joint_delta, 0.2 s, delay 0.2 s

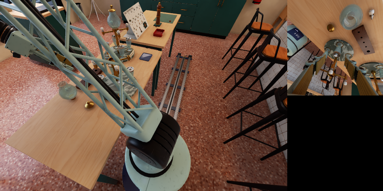R joints 8 37 95 -26 82 -46, 646 -230 288, -54 -37 -76, 72 -67 -18, 80. Torso joints 54. Base. Camera 9 140 727, 24 -58 -78, -93 -38 0

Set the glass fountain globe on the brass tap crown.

R550448562673271422500 B500500500
